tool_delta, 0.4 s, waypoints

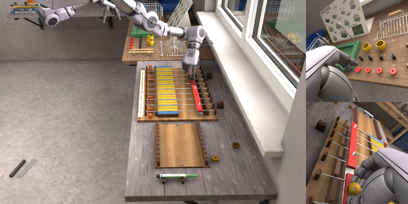R 197 692 1342, 0 100 0, -33 0 -94, 22, tips 14 28 125, 22 65 125, 5 64 124, -12 43 55, -28 40 51. L -282 553 1893, 0 100 0, -76 0 -64, 96, tips 15 12 123, 26 -105 124, 5 -106 125, -16 -106 122, -40 -102 103. Base. Camera 743, -1 53 85, 100 1 0

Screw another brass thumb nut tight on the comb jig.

R500501501499500423504t500499499i500502500m500502500r500500500l500499500 L500500500t500500500i500500500m500500500 B500500500
